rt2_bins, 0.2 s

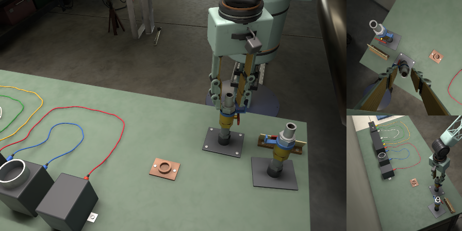R 844 -3 191, 0 0 -100, 44 -90 0, 51. Base. Camera 1398 53 680, -65 -26 -71, -32 95 -6

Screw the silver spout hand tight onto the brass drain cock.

0 125 128 151 129 123 128 181 128 128 128
